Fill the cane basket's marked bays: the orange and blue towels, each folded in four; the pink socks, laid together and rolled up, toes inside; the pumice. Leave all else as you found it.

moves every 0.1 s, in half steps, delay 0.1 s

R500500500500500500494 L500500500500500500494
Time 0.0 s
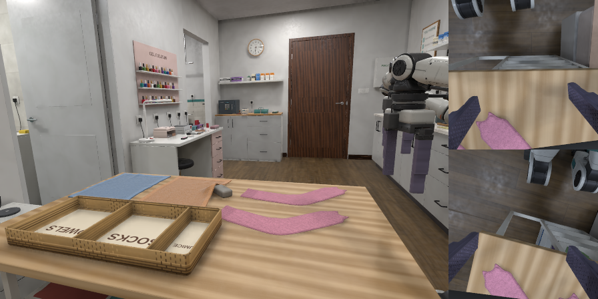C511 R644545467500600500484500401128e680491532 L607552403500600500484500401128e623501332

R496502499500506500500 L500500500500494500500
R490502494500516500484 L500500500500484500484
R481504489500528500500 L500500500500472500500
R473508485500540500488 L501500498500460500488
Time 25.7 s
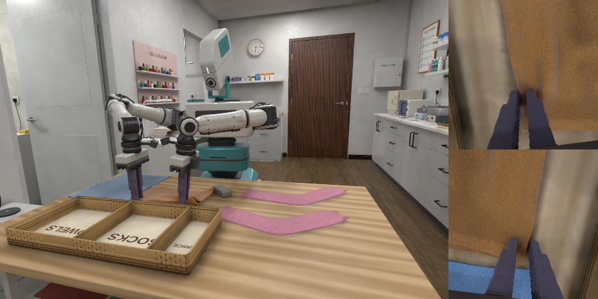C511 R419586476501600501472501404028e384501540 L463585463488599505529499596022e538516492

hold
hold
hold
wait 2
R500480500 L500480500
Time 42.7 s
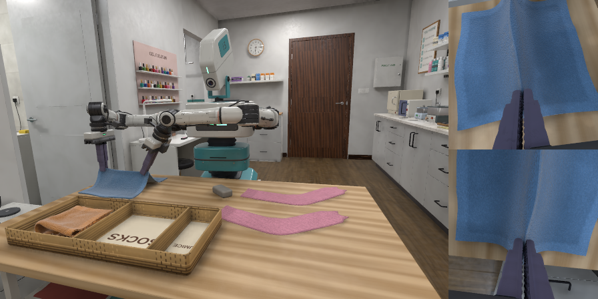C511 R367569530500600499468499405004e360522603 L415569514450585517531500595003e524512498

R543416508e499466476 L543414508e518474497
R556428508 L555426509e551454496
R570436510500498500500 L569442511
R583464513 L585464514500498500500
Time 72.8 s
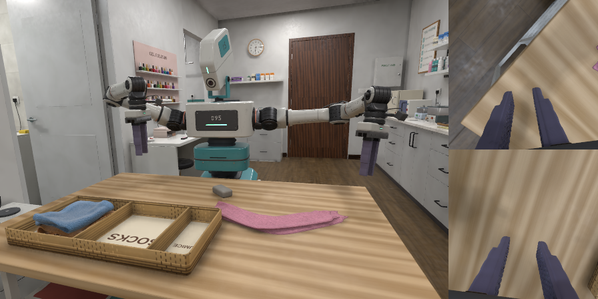C511 R417550507500600500485500401040e372491565 L620566465487599492418485445028e629519544

L498498499 B500500456
R497500500 L497498497 B500500445
R499500502500502500500 B500500441
L500500500500502500500 B500500446
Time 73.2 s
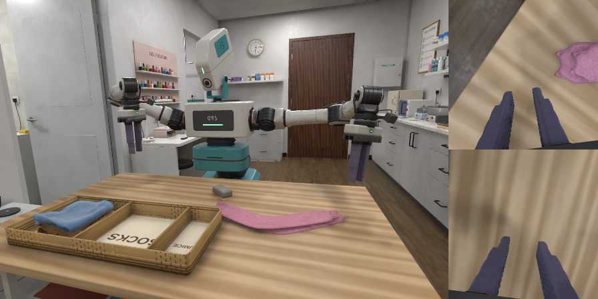C511 R406550519500600500471500404040e369491581 L601566449486599493411485456028e622519528

B500500457
B500500474
L502502501
R503500497 L503502503
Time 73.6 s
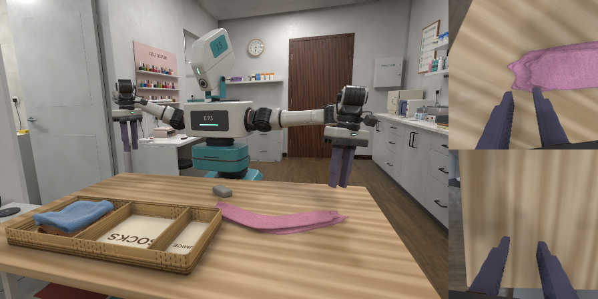C511 R398550530500600500460500409040e369491599 L584566439486599495407485467028e613518512

hold
R500500500500498500500
hold
hold
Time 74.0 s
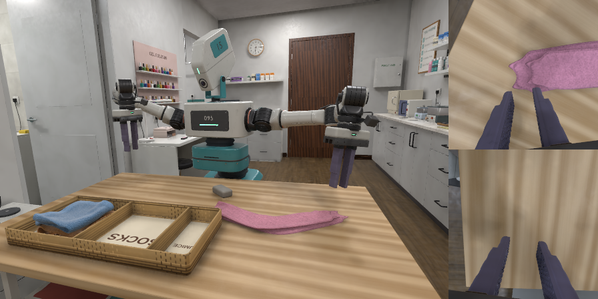C511 R399550530500600500461500408040e369491598 L585566439486599495407485467028e613519513

hold
L500520494501500496500
L499540489502500491500
L499560483505500488500
L497568482505498488500
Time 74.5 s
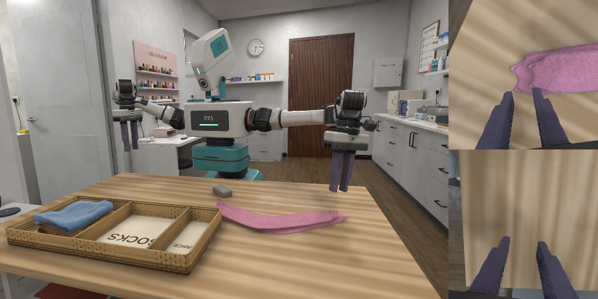C511 R399550530500600500461500408040e369491598 L585571438489599496406488467028e612518512

L499560486503498490500
L499546492
L500536497500500497500
L498528499500500500489
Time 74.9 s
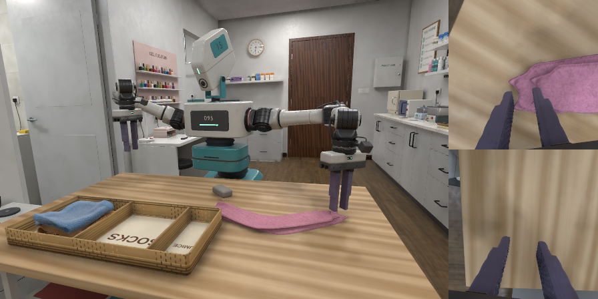C511 R399550530500600500461500408040e369491598 L584584435496600499406496466028e609517508

L500516497
L501506498500500500481
L503506500
L504506498501500498495
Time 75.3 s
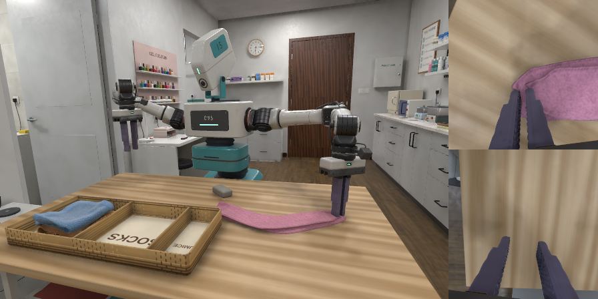C511 R399550530500600500461500408040e369491598 L584587434496600499406495466008e609517507

hold
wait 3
L503506503
L500504503
L494492500502500491500
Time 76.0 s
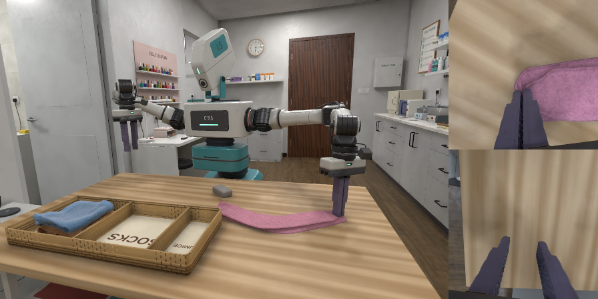C511 R399550530500600500461500408040e369491598 L584587434496600499406496466002e609517507

L484476497507500482500
L469456490512500471500
L458446485515500460500
L450466482517500455500
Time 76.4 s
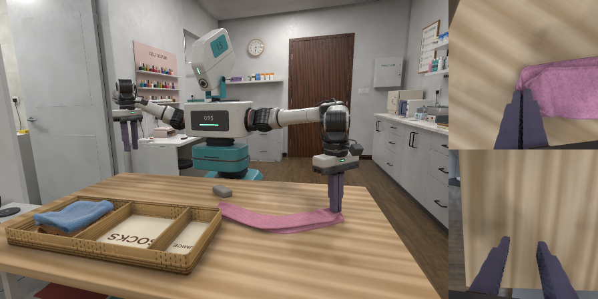C511 R399550530500600500461500408040e369491598 L581582433509600503406509466002e603513501

L449494480518500450500
L446518481520500449500
L444528479516500453500
L455528483511502465500
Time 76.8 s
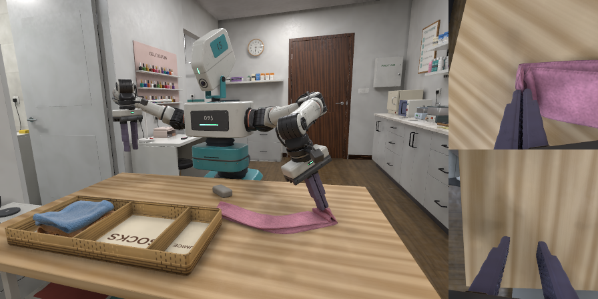C511 R399550530500600500461500408040e369491598 L569579429544588517417547470002e574507483

L469520490509502476534
L485506496505502488500
L495494496
L501488498
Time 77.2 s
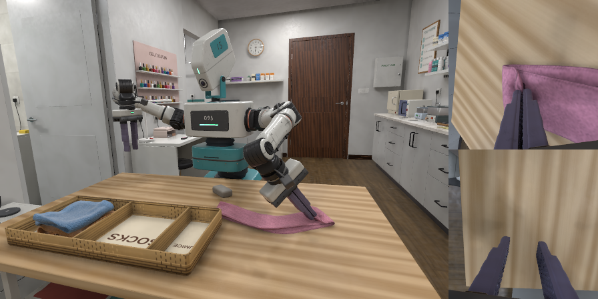C511 R399550530500600500461500408040e369491598 L562583427561576523428565474002e554514477

L498486499499500502500
L491480498495500512500
L488470495491500524500
L493460499486500535500
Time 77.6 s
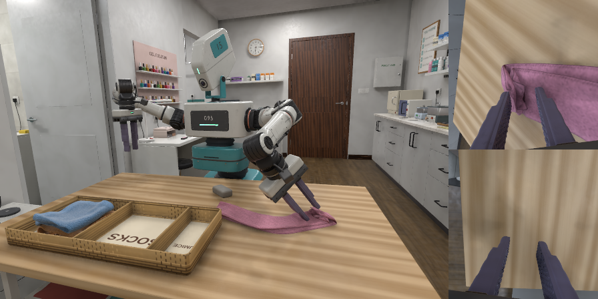C511 R399550530500600500461500408040e369491598 L561580427558579521426562474036e556512478

L502458507483498548500
L521466518481498554503
L538476527479500556500
L542480530481500554500
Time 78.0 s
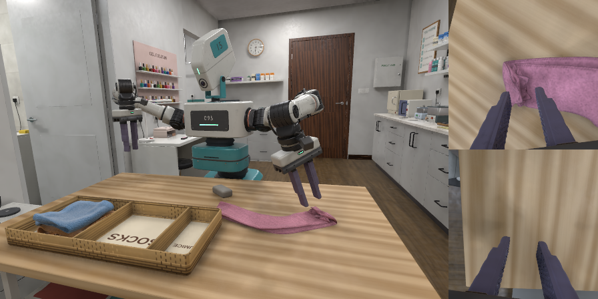C511 R399550530500600500461500408040e369491598 L562571428529595510411530467036e580504487

L539480528483500551500
L532484521488500539500
L524490515492500525500
L512494507497500513500
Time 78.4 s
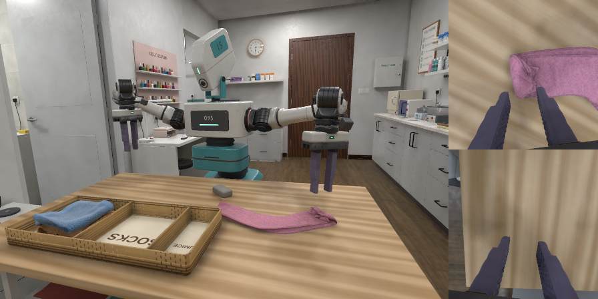C511 R399550530500600500461500408040e369491598 L571567434492600496406491466039e606512504

hold
hold
L500502500
hold
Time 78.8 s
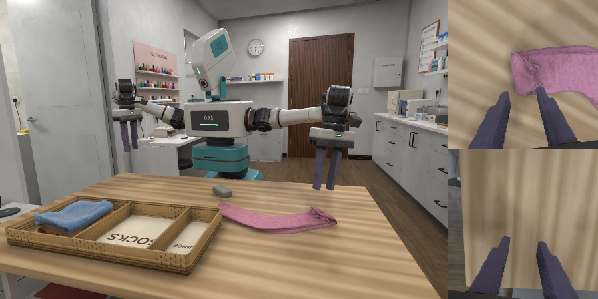C511 R399550530500600500461500408040e369491598 L572566435485599495407485466039e608515507

hold
L501518493498500506500
L500536487495500512500
L501550483494500516500
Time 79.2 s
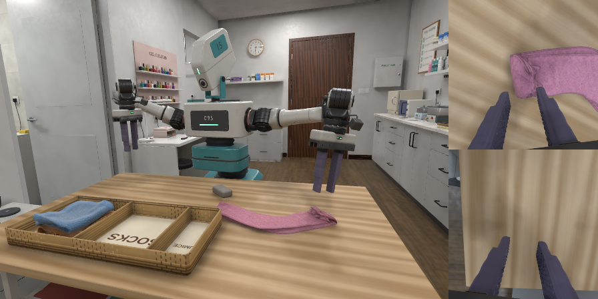C511 R399550530500600500461500408040e369491598 L572569434483598494408482467039e608515507

L500554482493500518500
L500550487494498513500
L500544494
L498538499
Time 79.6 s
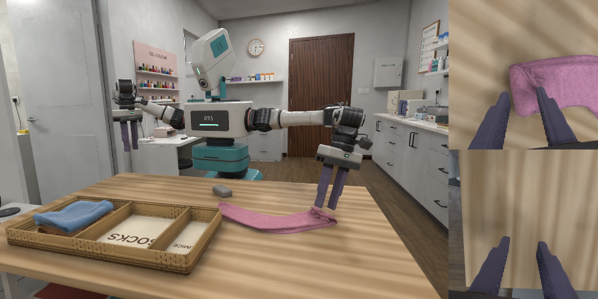C511 R399550530500600500461500408040e369491598 L572580430473596490410471467039e611519509

L500532500500500500489
L500520500
L498510499500500500480
hold
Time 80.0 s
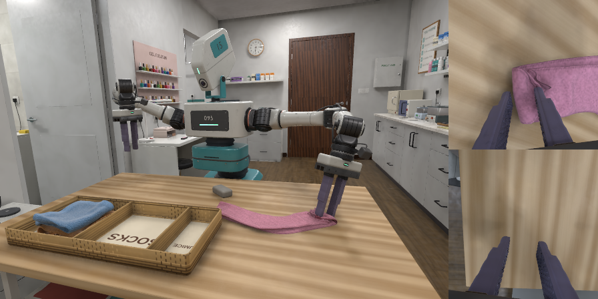C511 R399550530500600500461500408040e369491598 L572586430473596490410471467022e611520510

L498504499500500500491
L496506499
L496504499500500500495
L497504500500500500495
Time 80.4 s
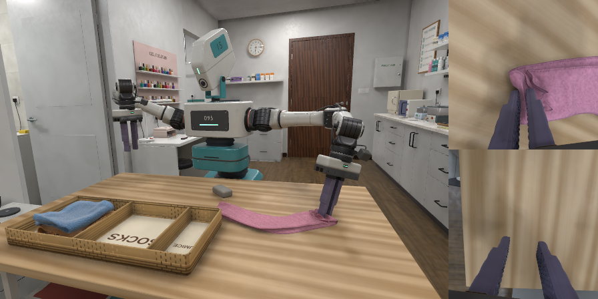C511 R399550530500600500461500408040e369491598 L571586430472596490410471467004e611520509

L498506499
hold
L497502500503500497500
L496492499505500488500
L493480496508500478500
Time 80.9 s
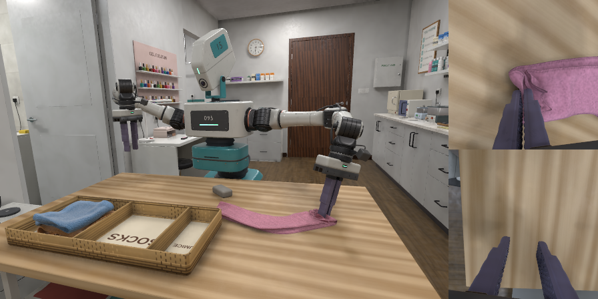C511 R399550530500600500461500408040e369491598 L571586430473596490410471467004e610520509

L487464494514502465500e452458449
L484454494517500455500e429444432
L478460492518500450500e410442430
L472476490518500450500
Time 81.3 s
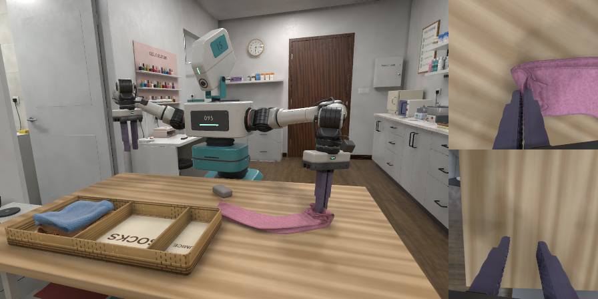C511 R399550530500600500461500408040e369491598 L568579429497600499406497466004e600512498

L463496485518500450500
L457510482518500450500
L455522483518500450500
L455526483516500453500
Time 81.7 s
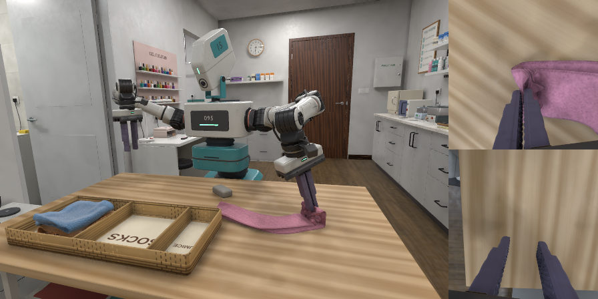C511 R399550530500600500461500408040e369491598 L561577426535593513413537468003e573506483

L462524486512502463500
L472516490509502474522
L487502494
L495492496498500496540
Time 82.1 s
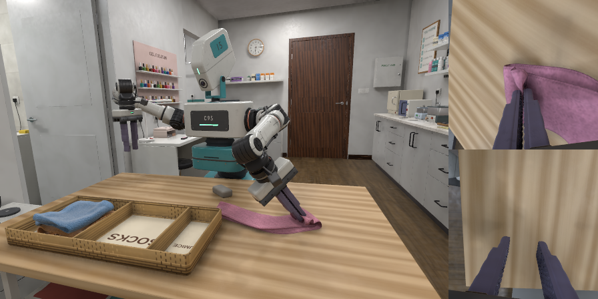C511 R399550530500600500461500408040e369491598 L553582423559577522427563474003e541518477

L503486497498500499500
L501488498
L500492500
L500492500499500502500
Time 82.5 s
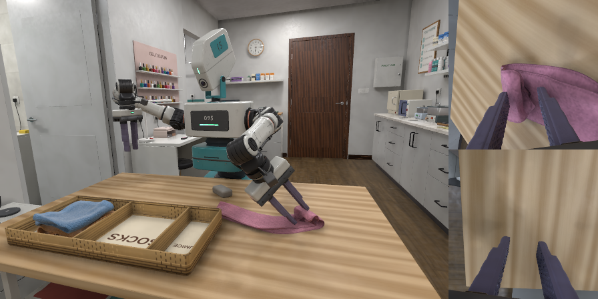C511 R399550530500600500461500408040e369491598 L552580423561576522429565474043e538519477

L493482496495500512500
L487470494492500522500
L493464499486500535500
L502464507483500545497
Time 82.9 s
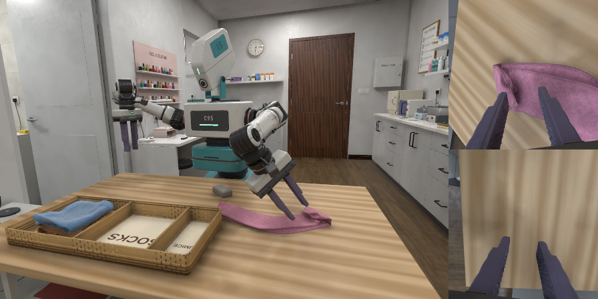C511 R399550530500600500461500408040e369491598 L551576422554582520423558472043e544512477

L517470517482500553500
L532478524482500555500
L539484528482500555500
L538486529482500553500
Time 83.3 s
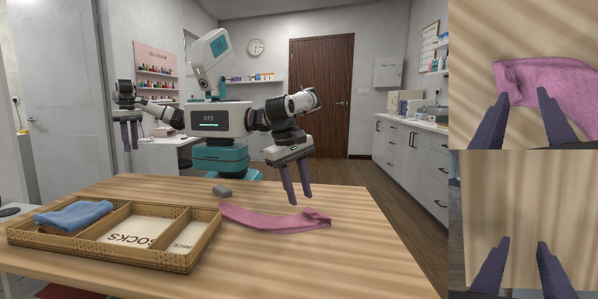C511 R399550530500600500461500408040e369491598 L554569425520598507408521467040e578503486

L530488523486500541500
L523490516491498529500
L511494509496498515500
hold
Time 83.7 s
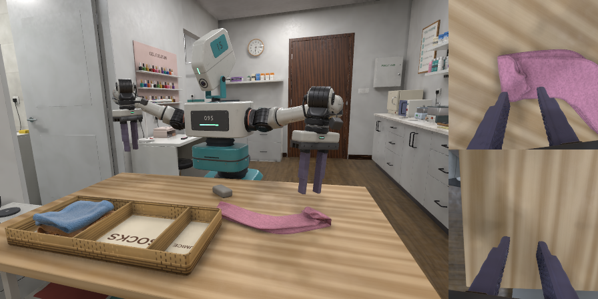C511 R399550530500600500461500408040e369491598 L561566430488599495407487466040e602510501

hold
hold
hold
hold
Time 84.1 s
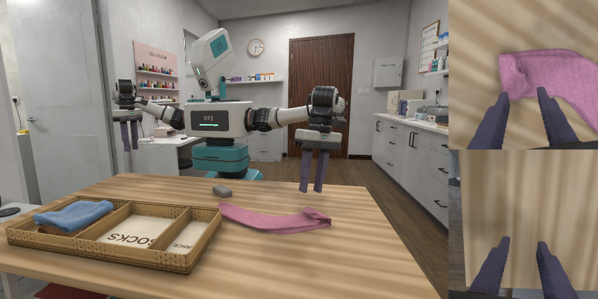C511 R399550530500600500461500408040e369491598 L561566431486599495407485466040e603511501

L509518495492500504500
L518534491482498509500
L523546491477496512500
L522550490477496512500
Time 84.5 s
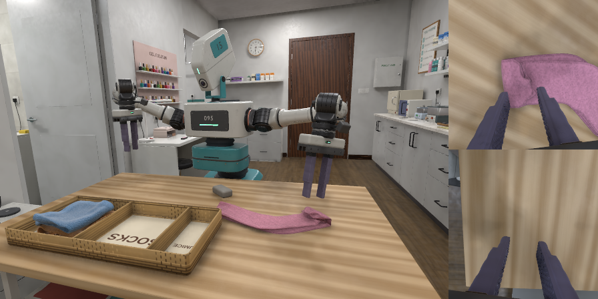C511 R399550530500600500461500408040e369491598 L564571430482597486408479466040e607514505

L514550493485498508500
L505544497493500505500
L501540498
L500534500500500500490
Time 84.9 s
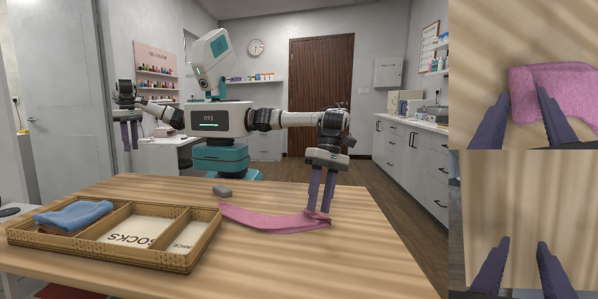C511 R399550530500600500461500408040e369491598 L566582428477595477410470468040e613521512

L500522500
L498508499500500500480
L498508499
L498506499500500500490
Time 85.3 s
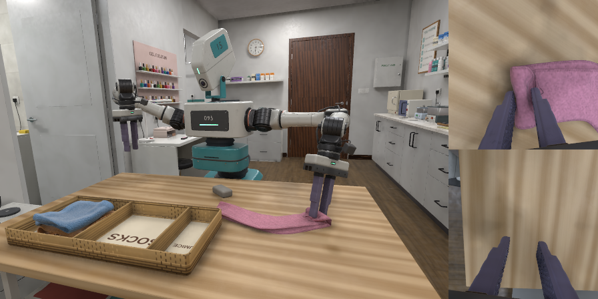C511 R399550530500600500461500408040e369491598 L566585428477595477410471468021e613521512

L498506499500500500490
L497506500500500500493
L498506499500500500494
L498506499
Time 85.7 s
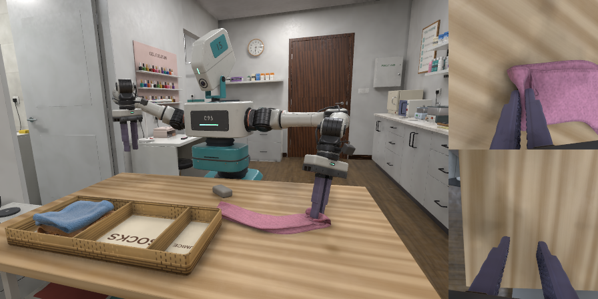C511 R399550530500600500461500408040e369491598 L565586428477594476410470468007e613521512

hold
L498506499
hold
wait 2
L498494499505500488500
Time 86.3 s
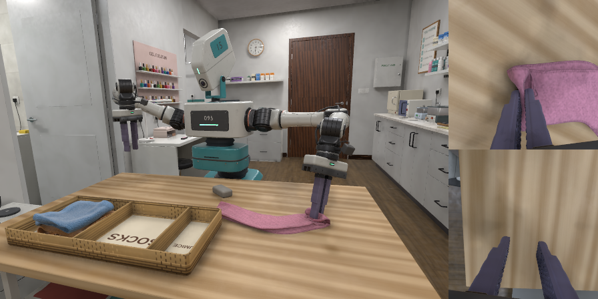C511 R399550530500600500461500408040e369491598 L565586428477594476410470468007e612521512

L493480496509500476500
L487464494512500463500e450446442
L484452494516500453500e427432428
L479456490518500450500
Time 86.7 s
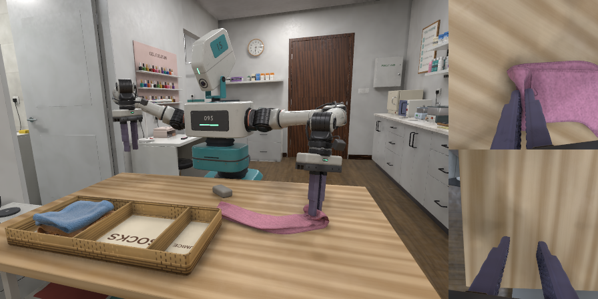C511 R399550530500600500461500408040e369491598 L563582427492598482407487467006e606515504

L469476490518500450500
L460496485518500450500
L455512483518500450500
L452524483518500450500
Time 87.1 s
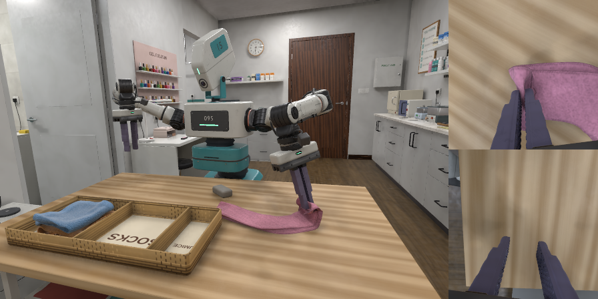C511 R399550530500600500461500408040e369491598 L557576425530595496409527467006e582504488

L453526484516502453500
L461524488511502462500
L471516491508502472520
L485504496
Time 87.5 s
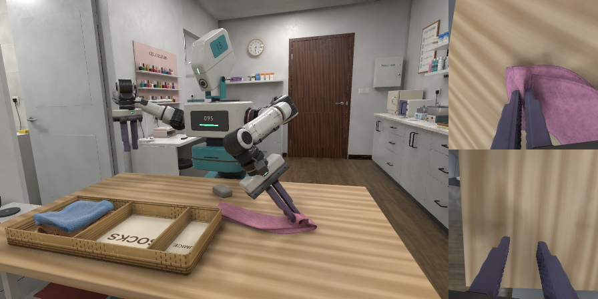C511 R399550530500600500461500408040e369491598 L547581422560580507424560473006e548510478

L496492499500500497538
L501486498
L501488498500500500500
L500492500
